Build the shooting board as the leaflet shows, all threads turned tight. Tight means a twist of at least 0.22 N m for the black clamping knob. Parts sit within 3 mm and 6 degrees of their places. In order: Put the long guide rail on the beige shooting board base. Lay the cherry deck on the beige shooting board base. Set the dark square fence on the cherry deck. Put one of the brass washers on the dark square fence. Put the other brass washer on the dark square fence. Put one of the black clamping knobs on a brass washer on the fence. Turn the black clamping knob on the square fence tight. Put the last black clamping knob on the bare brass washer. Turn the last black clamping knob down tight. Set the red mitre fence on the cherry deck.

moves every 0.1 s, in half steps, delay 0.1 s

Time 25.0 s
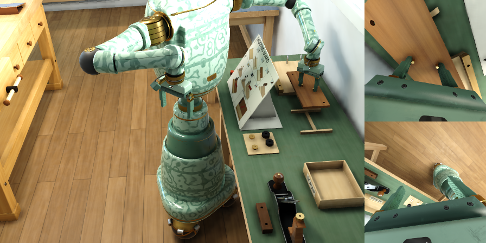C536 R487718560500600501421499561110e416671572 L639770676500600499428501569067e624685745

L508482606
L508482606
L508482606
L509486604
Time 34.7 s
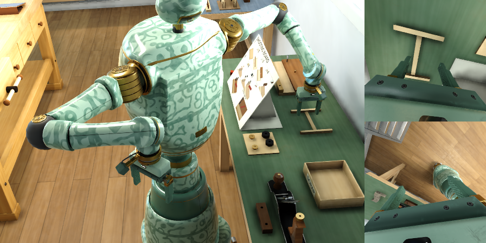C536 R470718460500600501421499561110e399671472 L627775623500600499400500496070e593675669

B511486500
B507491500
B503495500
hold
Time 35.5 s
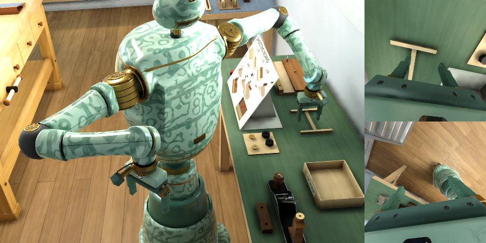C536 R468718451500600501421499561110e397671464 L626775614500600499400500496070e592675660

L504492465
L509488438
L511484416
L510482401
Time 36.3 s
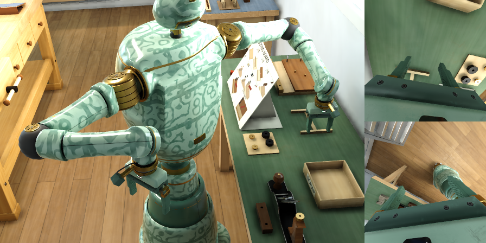C536 R468718451500600501421499561110e397671464 L628769584500600499400500496070e602683644

L487480394e528512421
L480480397
L474478396
L466480398
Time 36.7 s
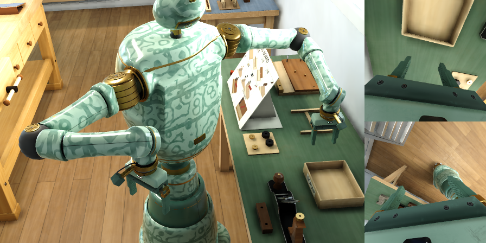C536 R468718451500600501421499561110e397671464 L625765560500600500400500496070e608687627

L459480401500498500500
L453480404
L446480407
L440480413
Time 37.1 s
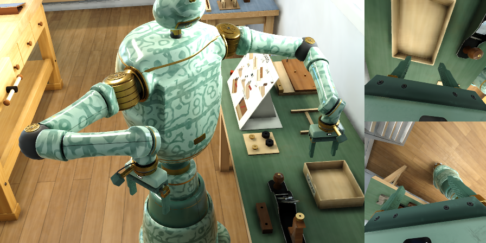C536 R468718451500600501421499561110e397671464 L617761538500600500400500495070e610688608

L435478417
L429478420
L422480423e484488422
L418482430e480486425
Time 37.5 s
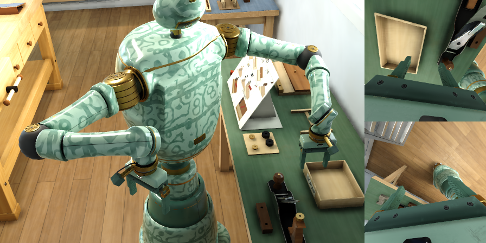C536 R468718451500600501421499561110e397671464 L602756519500600500400500495070e609688590

L415484435
L410488439
L408494443
L409500450
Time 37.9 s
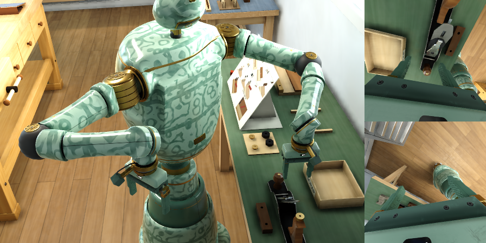C536 R468718451500600501421499561110e397671464 L583753504501600500400501495070e603685573

L410506455
L426514465
L441520474
L463526485
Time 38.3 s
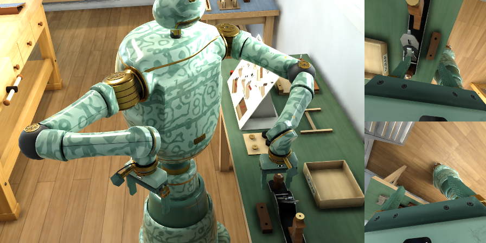C536 R468718451500600501421499561110e397671464 L563755494501600500400501495070e592687558

L479532492
L486538496
L489542498
L491542499
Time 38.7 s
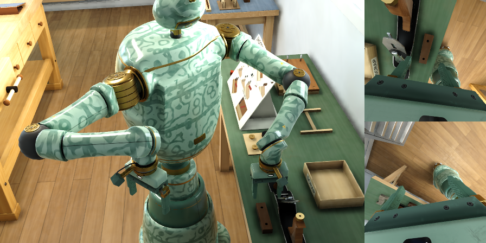C536 R468718451500600501421499561110e397671464 L558762492500600500400500495070e589691556

L494542499
L494542499
L492538498
L494528499
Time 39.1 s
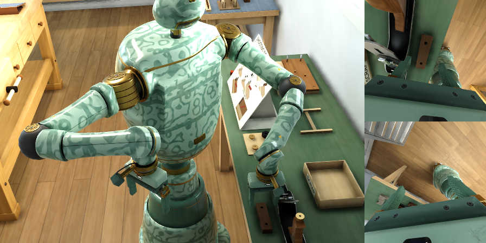C536 R468718451500600501421499561110e397671464 L556772491500600500400500495070e585698555

L497518501
hold
hold
hold
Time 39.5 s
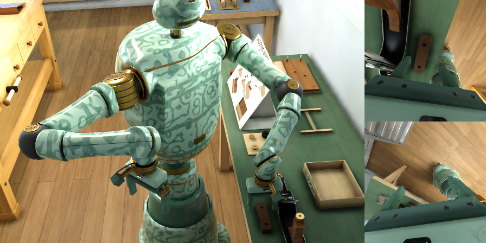C536 R468718451500600501421499561110e397671464 L556776491500600500400500495070e584700555

L500510500
L499522502
L497534501
L497540501
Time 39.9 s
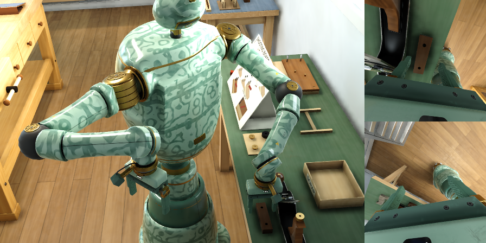C536 R468718451500600501421499561110e397671464 L556778491500600500400500495070e584701555

L499542502
L501536503
L501526503
L499514502
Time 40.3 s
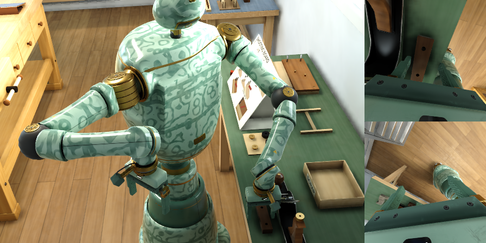C536 R468718451500600501421499561110e397671464 L556787491500600500400500495070e580707555

L500506500
hold
hold
L499498502500500500460
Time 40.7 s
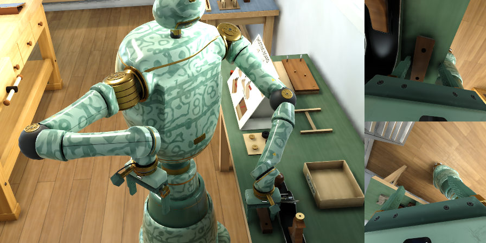C536 R468718451500600501421499561110e397671464 L556789491500600500400500495070e580708555

L499498502500500500460
L500500500500500500460
L500500500500500500490
L500500500500500500490
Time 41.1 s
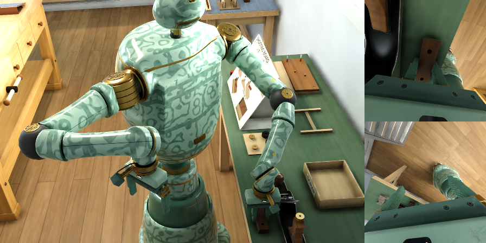C536 R468718451500600501421499561110e397671464 L556789491500600500400500495033e580708555

L500500500500500500490
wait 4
L499494502
L499484502
L502464501
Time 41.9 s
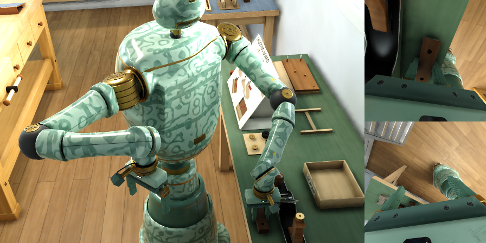C536 R468718451500600501421499561110e397671464 L555788491500600500400500495033e580707555

L503442502
L506420506499496502500
L512404512
L519398519500494500500
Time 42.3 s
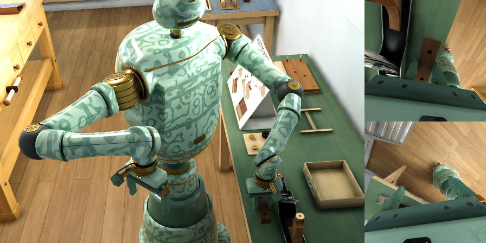C536 R468718451500600501421499561110e397671464 L557771493500600499400500494033e588698557

L528400526503490499500
L542416539502486501500
L554436551502482501500
L564462564502478501500
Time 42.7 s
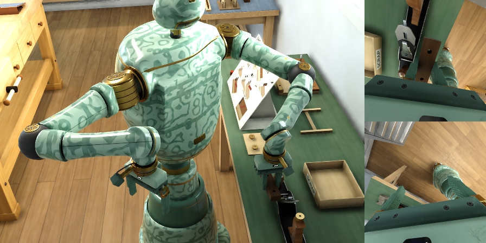C536 R468718451500600501421499561110e397671464 L564755499500600499401500486033e595688562

L573482576502474501500
L577496581502472501500
L574502582502474501500
L573506584501474498500
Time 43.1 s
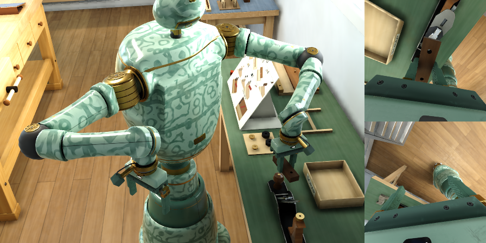C536 R468718451500600501421499561110e397671464 L580751515500600499406499467033e606683579

L571508587501472498500
L569510588502472501500
L567512587502474501500
L566512588500474500500
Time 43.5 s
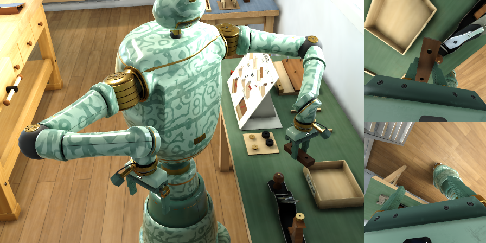C536 R468718451500600501421499561110e397671464 L596753534500600499414499448033e611682601

L562510591500474500500
L561510593501474498500
L559510592503474499500
L558510593502472501500
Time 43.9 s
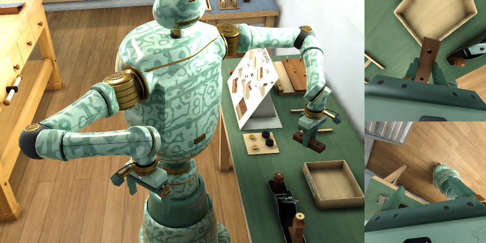C536 R468718451500600501421499561110e397671464 L610756554500600499426499432033e610682622

L556510594500472500500
L553510595501474498500
L551510598501474498500
L550510600500474500500
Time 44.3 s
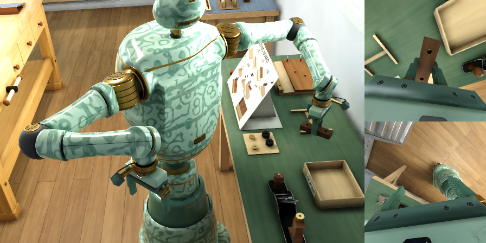C536 R468718451500600501421499561110e397671464 L622758574500600499442499419033e605680639

L548510599500474500500
L545510599500474500500
L543512600500474500500
L540510601501474498500
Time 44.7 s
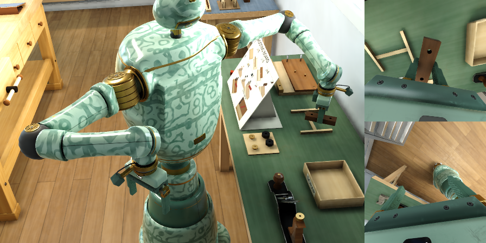C536 R468718451500600501421499561110e397671464 L634761599500600499462499408033e596677655

L538510604503472499500
L538510604502472501500
L535510605500474500500
L532510606501476498500
